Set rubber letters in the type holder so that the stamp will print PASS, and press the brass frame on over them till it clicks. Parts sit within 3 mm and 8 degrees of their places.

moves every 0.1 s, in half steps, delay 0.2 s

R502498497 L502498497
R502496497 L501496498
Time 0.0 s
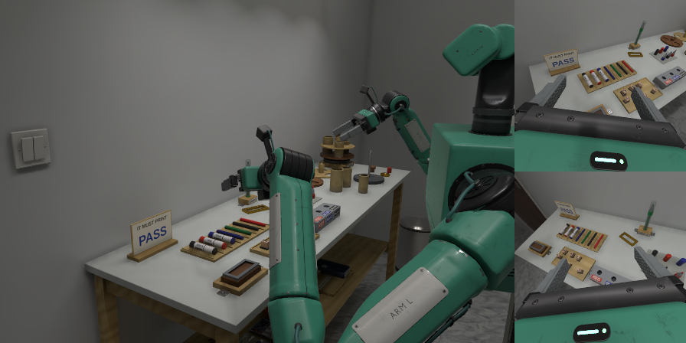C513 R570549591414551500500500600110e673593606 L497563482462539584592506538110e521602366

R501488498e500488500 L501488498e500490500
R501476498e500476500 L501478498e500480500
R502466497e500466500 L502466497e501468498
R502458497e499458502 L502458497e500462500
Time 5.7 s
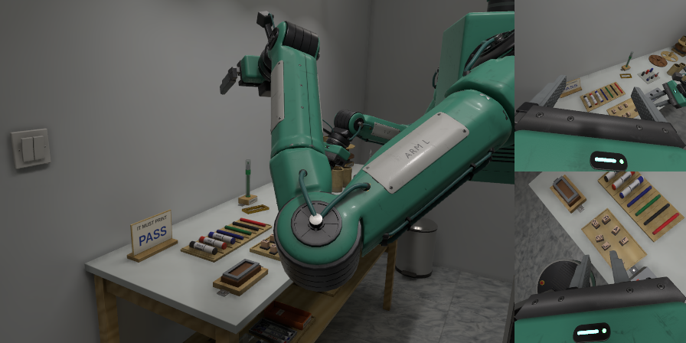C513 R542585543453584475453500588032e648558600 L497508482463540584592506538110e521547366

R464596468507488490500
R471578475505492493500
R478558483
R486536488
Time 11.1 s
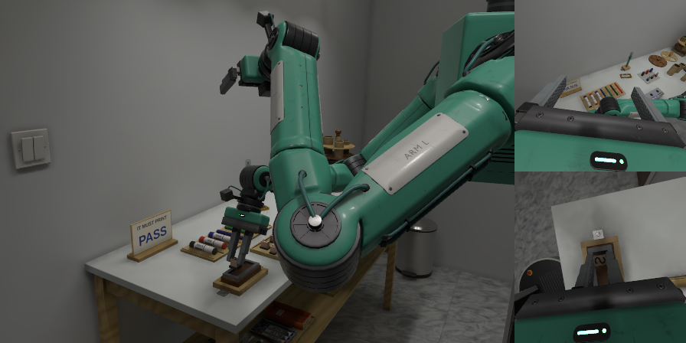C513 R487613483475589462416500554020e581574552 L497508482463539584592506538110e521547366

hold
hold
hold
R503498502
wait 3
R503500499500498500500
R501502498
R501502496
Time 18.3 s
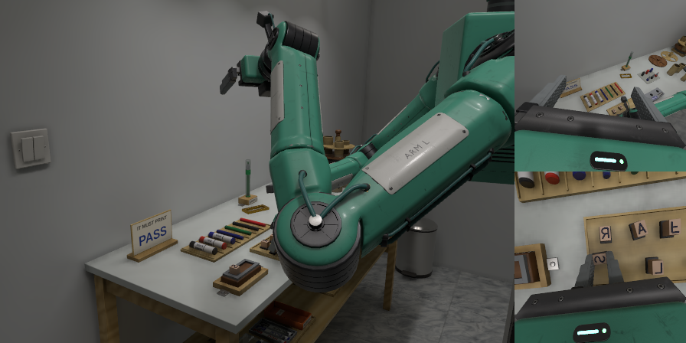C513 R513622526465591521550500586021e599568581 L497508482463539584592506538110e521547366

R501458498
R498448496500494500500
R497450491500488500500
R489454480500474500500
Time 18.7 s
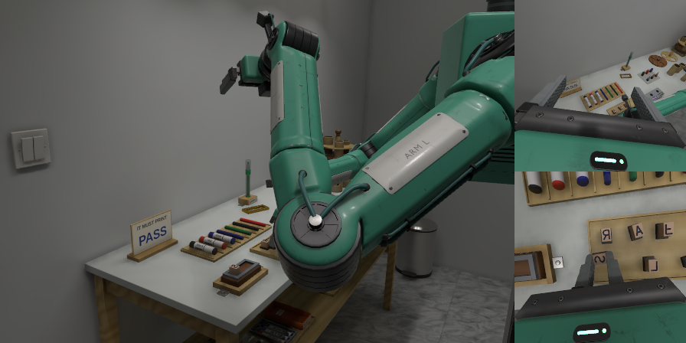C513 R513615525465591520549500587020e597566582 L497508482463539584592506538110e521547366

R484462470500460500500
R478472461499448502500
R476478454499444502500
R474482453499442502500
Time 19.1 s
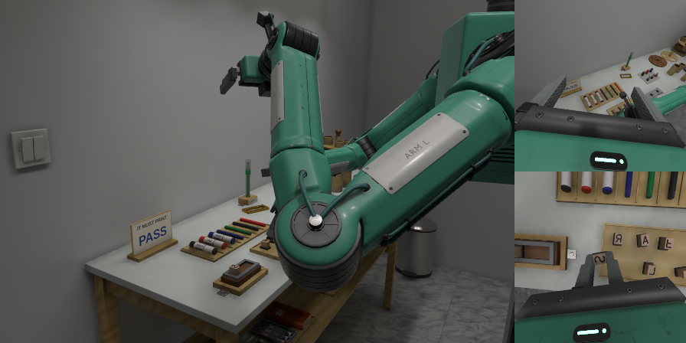C513 R510608519461591510524500597020e593561584 L497508482463539584592506538110e521547366

R473488450500442500500
R473494450500442500500
R473496450498442499500
R473498450497442501500
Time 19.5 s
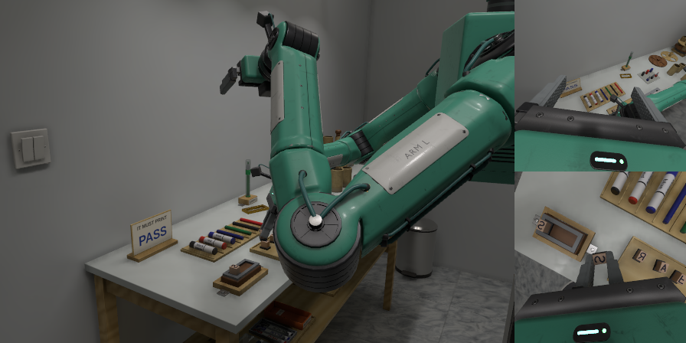C513 R503605509460591493481499598020e586556584 L497508482463539584592506538110e521547366

R473500450499442502500
R473502450499442502500
R472502452500442500500
R474508453500444500500
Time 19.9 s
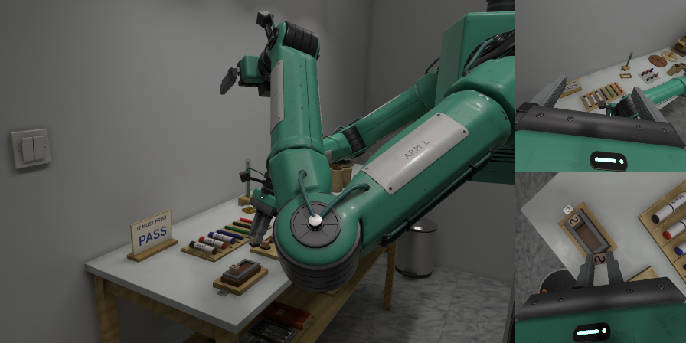C513 R497606498467591477442500582020e579552580 L497508482463539584592506538110e521547366

R476512454499450502500
R480520462499466502500
R486526471500480500500
R494526484
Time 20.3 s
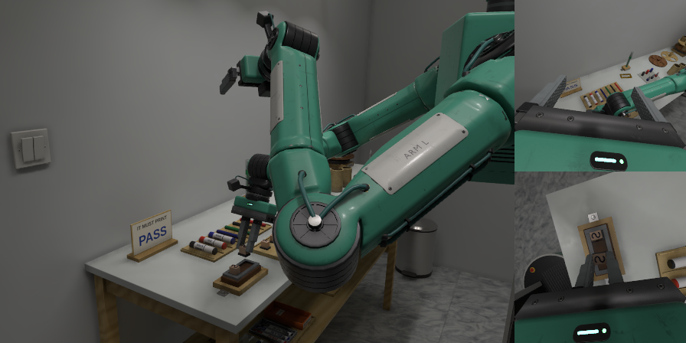C513 R491609489477591467418500557020e571550573 L497509482463539584592506538110e521547366

R499522494
R503514499
R503508502
hold
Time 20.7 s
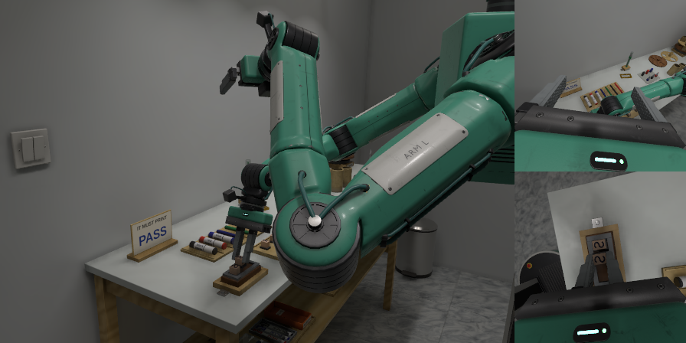C513 R490614487478592466416500554020e569552570 L497508482463539584592506538110e521547366

hold
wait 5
R502498501
R500500500
hold
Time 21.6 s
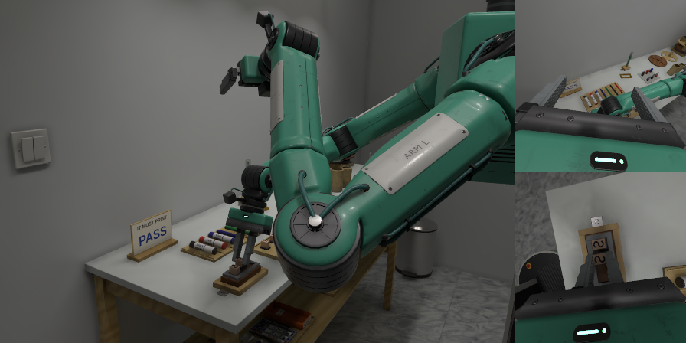C513 R490614487478592466416500554020e570552570 L497508482463539584592506538110e521547366

R500500500
R500502500
R502504501
R503504499
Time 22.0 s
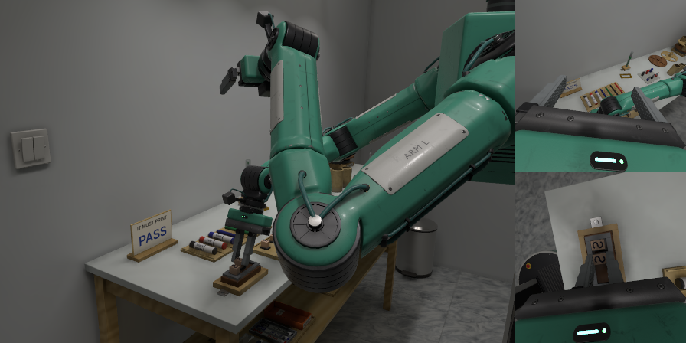C513 R490615487478592466416500554020e569552569 L497508482463539584592506538110e521547366

R502504501
R503504499
R503506499
R501504498
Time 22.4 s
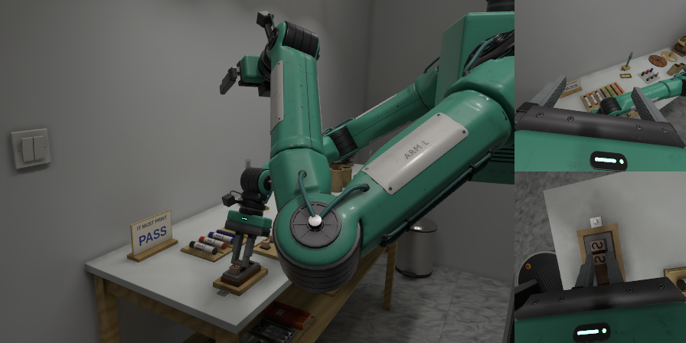C513 R490616487478592466416500554020e569553569 L497508482463539584592506538110e521547366

R502504501
hold
hold
R503500499
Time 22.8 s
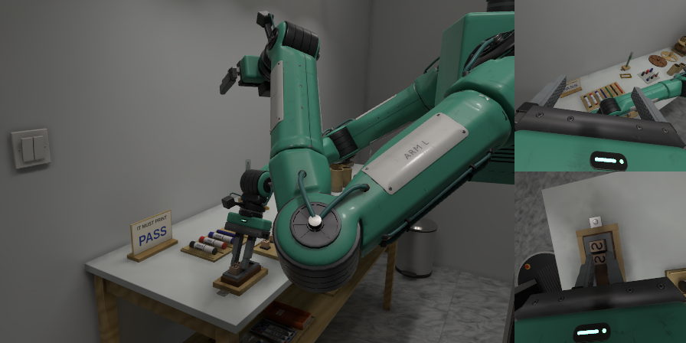C513 R489617486478591466416500554020e569553568 L497508482463539584592506538110e521547366

hold
R503500499500498500512
hold
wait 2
R503494499
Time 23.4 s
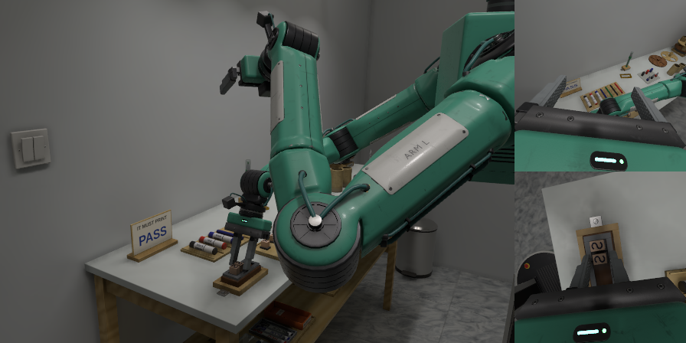C513 R489617486479592466415500553032e569553568 L497509482463539584592506538110e521547366

R502480501
R502466504
R507460515
R514462529
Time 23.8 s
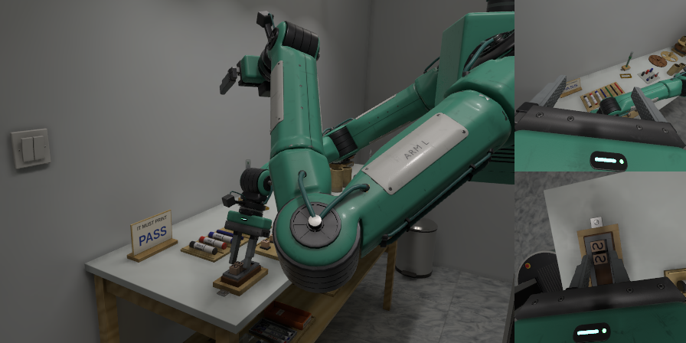C513 R490614486479592466415500553032e569552569 L497508482463539584592506538110e521547366

R524468550500498500500
R531476568500494500500
R539486588500492500500
R545492601500490500500
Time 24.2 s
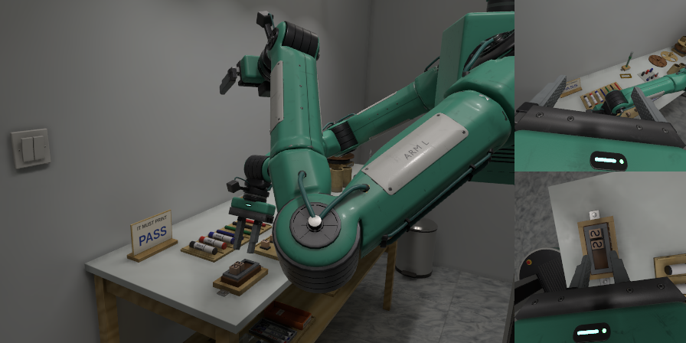C513 R494608496479592466415500552032e574548578 L497508482463539584592506538110e521547366

R547496605498490499500
R547498608498490499500
R547498608500490500500
R546498607500490500500
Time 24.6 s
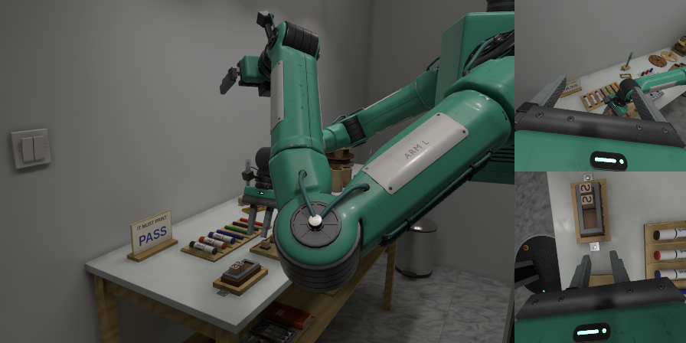C513 R503607518482591464411500546032e587544594 L497508482463539584592506538110e521547366

R545500604500490500500
R545504601500492500500e560472544
R537508581500494500500
R527512560500496500500
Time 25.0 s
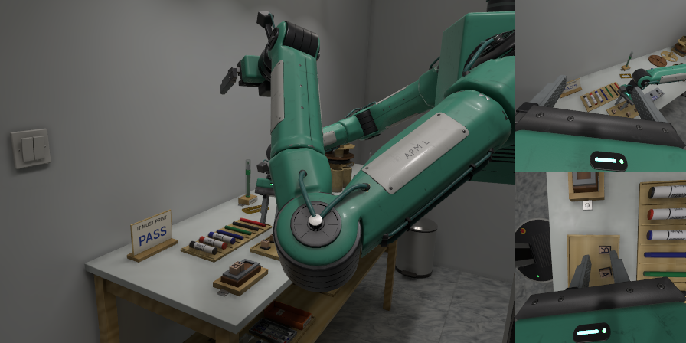C513 R513607540484591463408500539032e602539605 L497508482463539584592506538110e521547366

R516516533
R507516515
R503510502
hold
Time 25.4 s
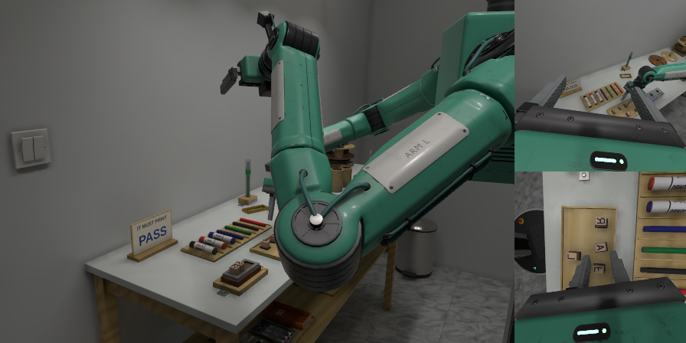C513 R516610549484591462407500538032e608538608 L497508482463539584592506538110e521547366

hold
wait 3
R499498497
hold
hold
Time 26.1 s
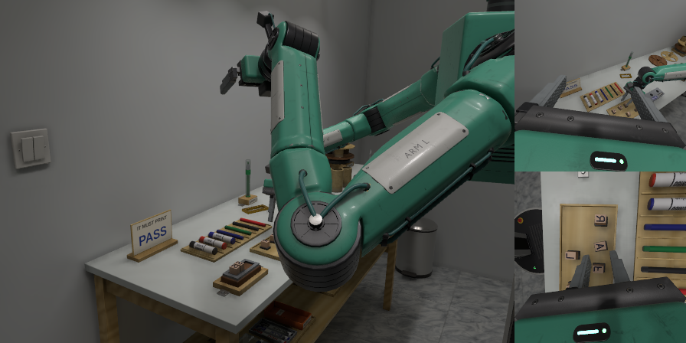C513 R516611549484591462407500538032e608538608 L497508482463539584592506538110e521547366

hold
R499522487
R496542478500498500500
R494548477
R495536482
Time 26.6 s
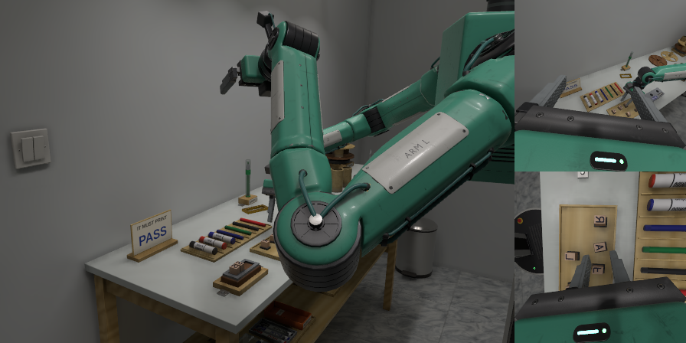C513 R516614547485591462407500538032e606540606 L497508482463539584592506538110e521547366

R499524487
R500512493
R499504497
R501500498
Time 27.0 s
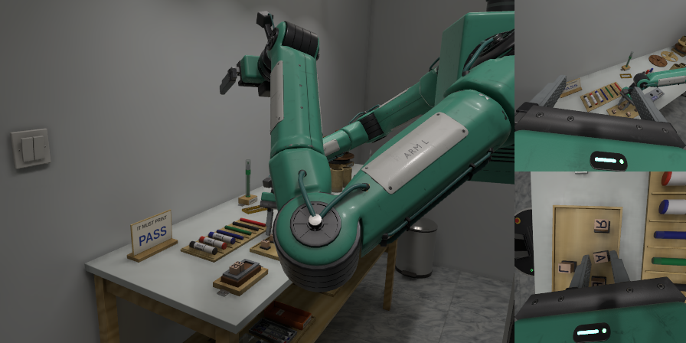C513 R514621544485591462407500537032e604544603 L497508482463539584592506538110e521547366

hold
R503498499500500500486
hold
hold
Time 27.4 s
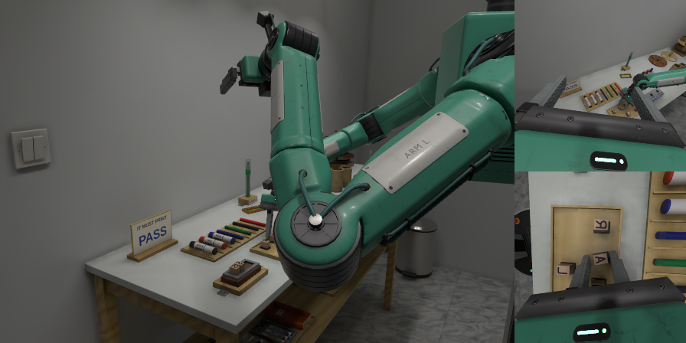C513 R514622544485591462407500537029e604544603 L497508482463539584592506538110e521547366

R501498498
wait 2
R501478498500500500495
R501458498
R497444493
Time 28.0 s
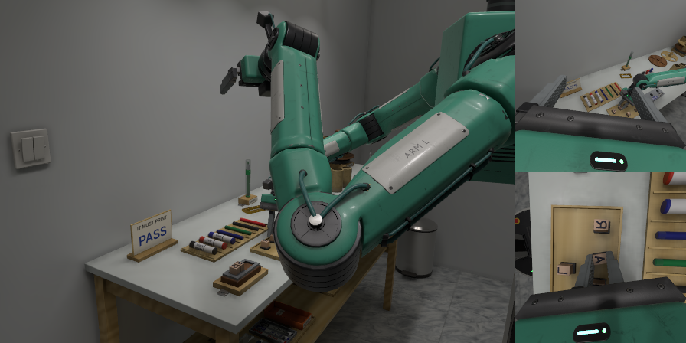C513 R514621544485591462407500537021e604543603 L497509482463539584592506538110e521547366

R497444483500502500500
R490448469500504500500
R484458453500504500500
R474468431500506500500
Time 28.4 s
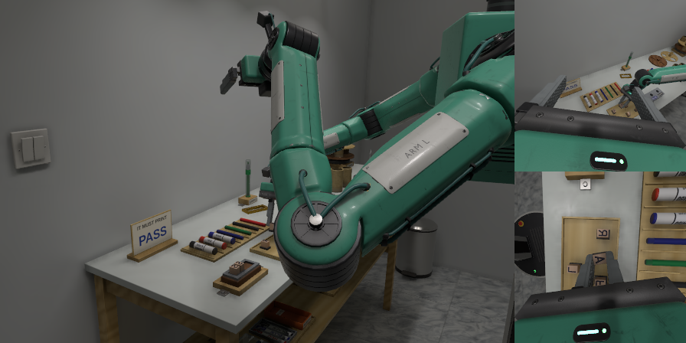C513 R513609541484591462408500538020e603540605 L497508482463539584592506538110e521547366

R467478417500510500500
R463488399500512500500
R458494388502512501500e423518440
R456498385502512501500
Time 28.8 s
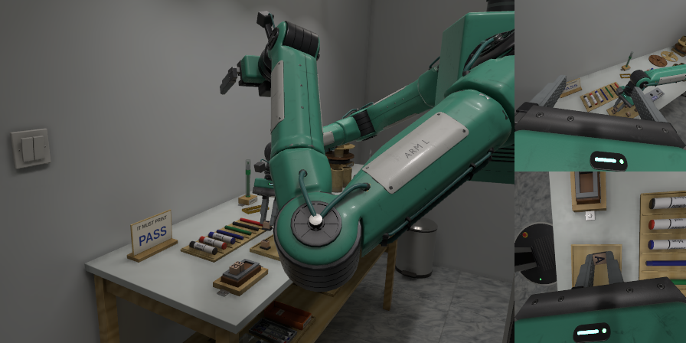C513 R506605524482591463410500544020e592542598 L497508482463539584592506538110e521547366

R456502387500512500500
R462508396499510502500
R468514412499508502500
R477522438
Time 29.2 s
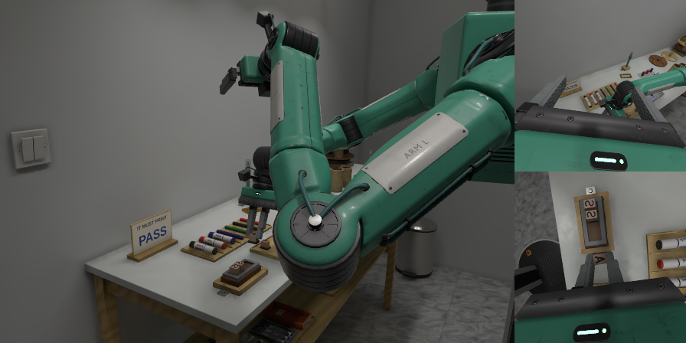C513 R496606500479591465414500552020e576547583 L497509482463539584592506538110e521547366

R487528462500504500500
R497526483
R501520496
R502514501
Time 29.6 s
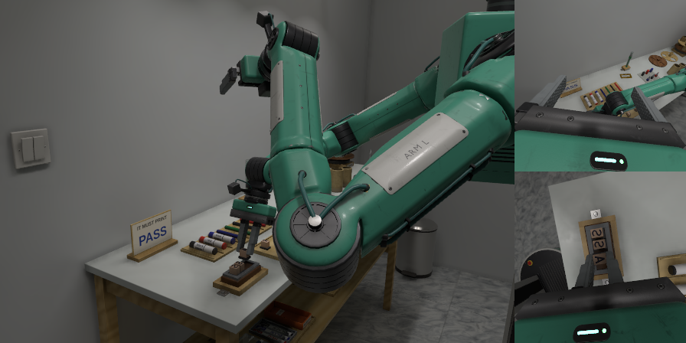C513 R493611491478591466416500554020e572550574 L497508482463539584592506538110e521547366

R503508502
hold
hold
R503498499
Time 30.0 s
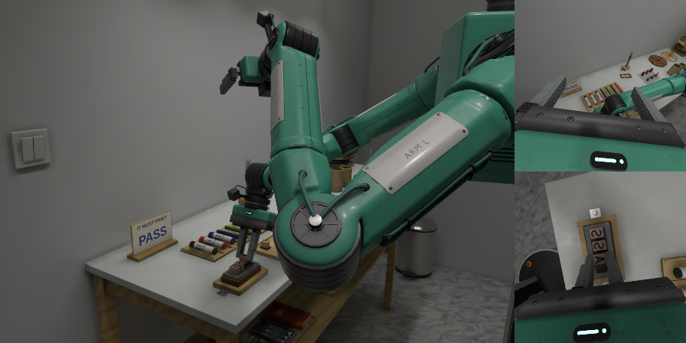C513 R493614491478591466416500554020e572551574 L497508482463539584592506538110e521547366

hold
hold
hold
R502498501
R503498502
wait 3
R500500500
R500502500
R500504500
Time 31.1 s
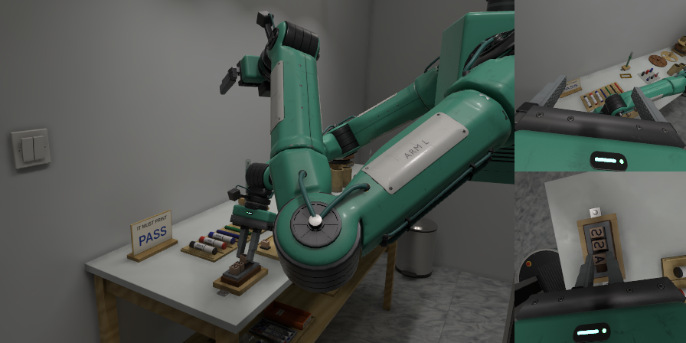C513 R493614491478591466416500554020e572551574 L497508482463539584592506538110e521547366

R501504498
R501502498
R503502499
R503504499
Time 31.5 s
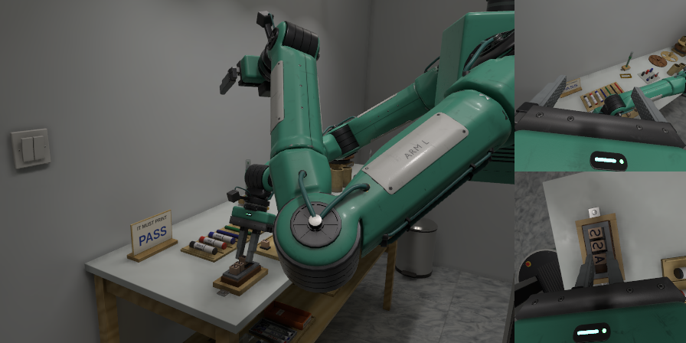C513 R492615491478591466416500554020e572552573 L497508482463539584592506538110e521547366

R503506499
R503504499
R501504498
R501504498
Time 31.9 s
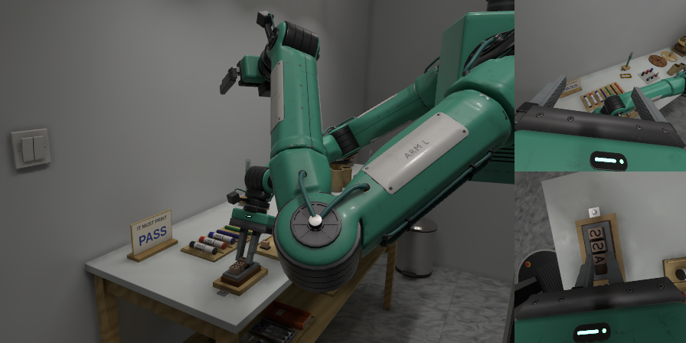C513 R492616491478591466416500554020e572552573 L497508482463539584592506538110e521547366

R502504501
hold
hold
R502502501500500500512
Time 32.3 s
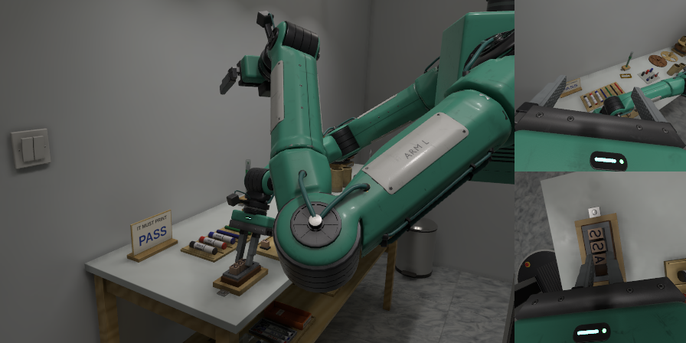C513 R492617490478591466416500554020e572553572 L497508482463539584592506538110e521547366

hold
hold
hold
R504486501
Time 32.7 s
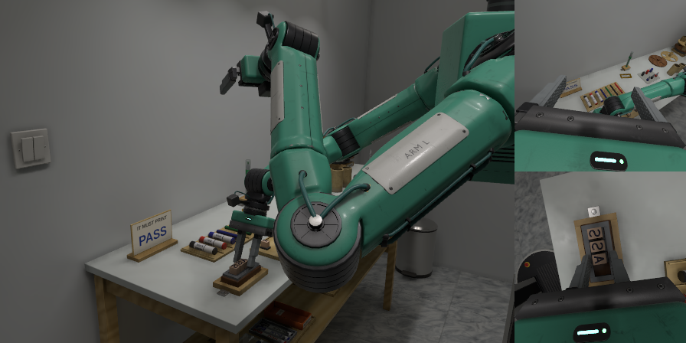C513 R492617490478591465416500554032e572553572 L497509482463539584592506538110e521547366

R503470502
R509460508502502501500
R520458521500504500500
R535464541500516500500
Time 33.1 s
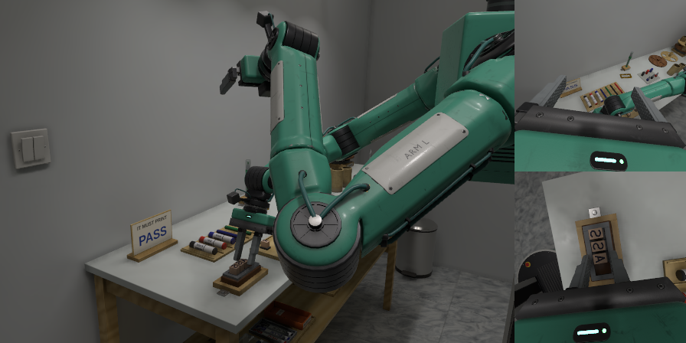C513 R492614491478591466416500554032e572551574 L497508482463539584592506538110e521547366

R551472559500532500500
R565482571500544500500
R571490580500552500500
R573496584501556498500
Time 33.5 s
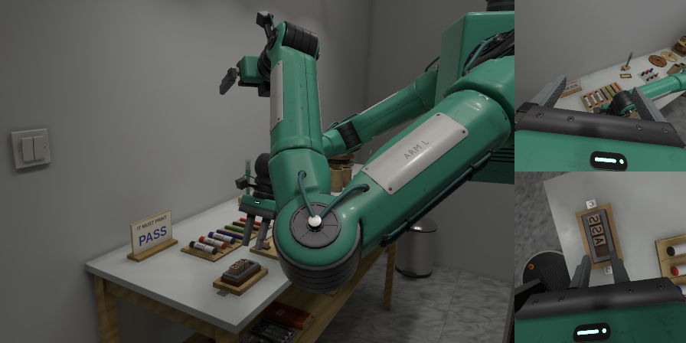C513 R500607500472591470426500567032e582550586 L497509482463539584592506538110e522547366

R573498584501558498500
R574500583501558498500
R574500583501558498500e580496543
R572498583501558498500
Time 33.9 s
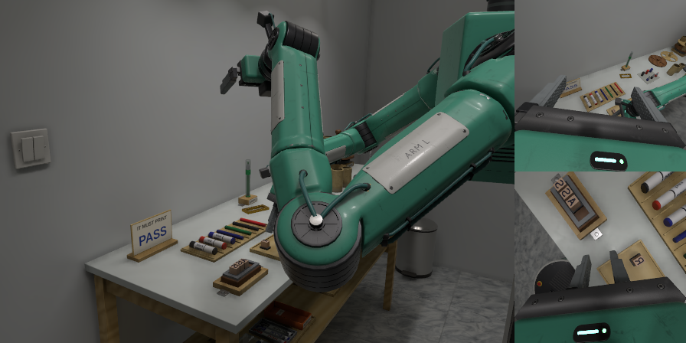C513 R516606518463592484459500591032e601551597 L497508482463539584592506538110e522547366

R572498583500558500500
R573500584500558500500
R572502586501556498500
R565506579499548497500
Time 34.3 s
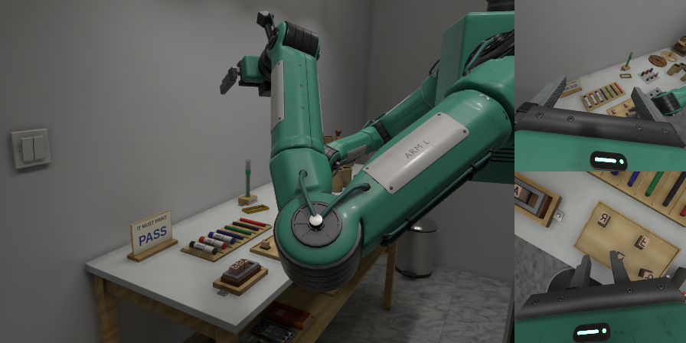C513 R531606536460592500500500600032e619549605 L497508482463539584592506538110e521547366

R552512565500534500500
R535514548500518500500e538478516
R518516530501508498500e518486510
R507514515e505494503
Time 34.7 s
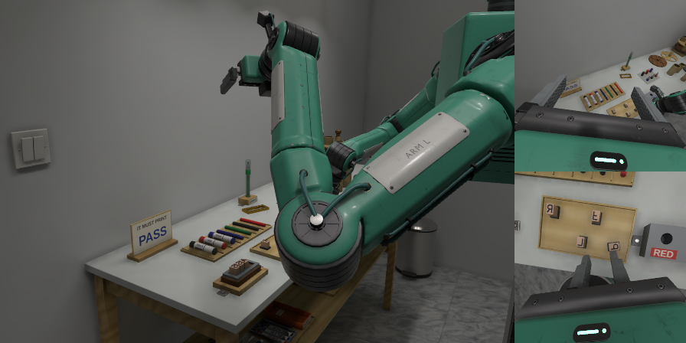C513 R543608552462592512531500595032e632544609 L497508482463539584592506538110e521547366

hold
hold
R501498498
hold
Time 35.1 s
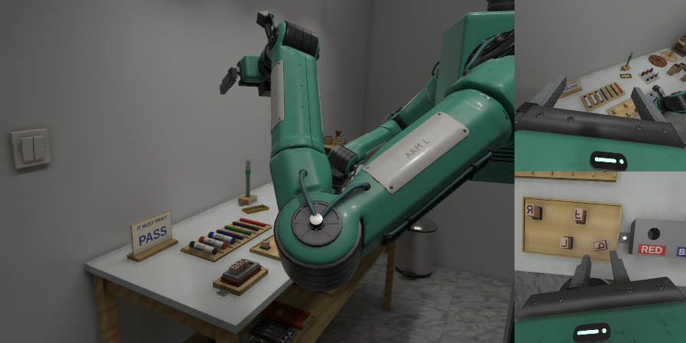C513 R545611555463592513533500595032e633544610 L497508482463539584592506538110e521547366

hold
hold
R499498497
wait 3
R492522502
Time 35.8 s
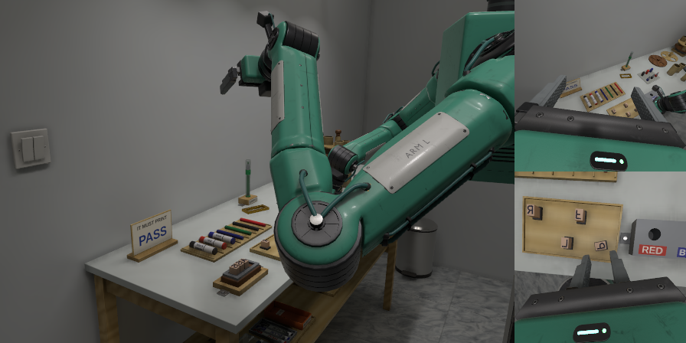C513 R544611555463592513533500595032e632544610 L497508482463539584592506538110e522547366

R481546506
R480550508
R484538506
R492524502
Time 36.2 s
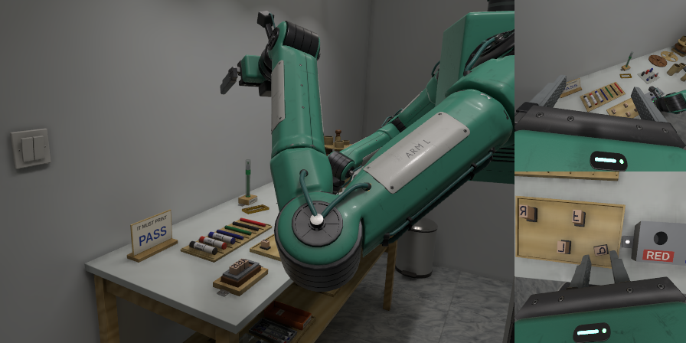C513 R541618556463592513533500595032e631547608 L497508482463539584592506538110e521547366

R496514499
hold
hold
R501500498500498500486
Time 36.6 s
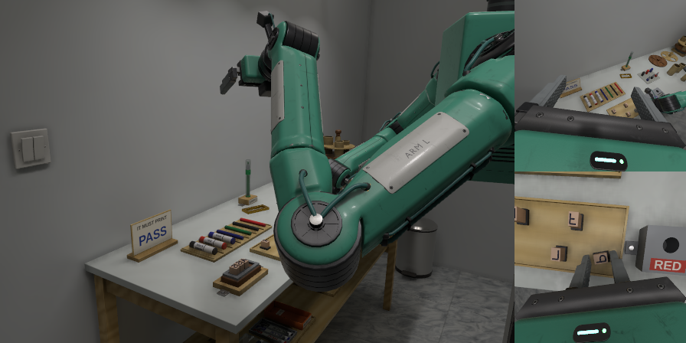C513 R539622556463592513533500595032e630549607 L497508482463539584592506538110e521547366

hold
hold
R503498499
hold
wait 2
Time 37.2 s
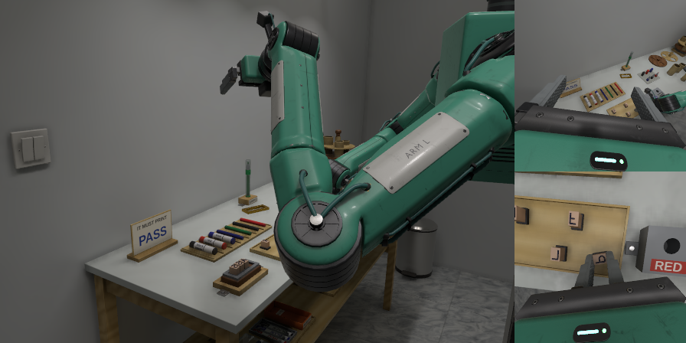C513 R539622556463592513532500595021e630549607 L497508482463539584592506538110e521547366

R500478500500500500495
R499458497
R496442492500498500500
R490440483502492501500
R480446469500484500500e471488504
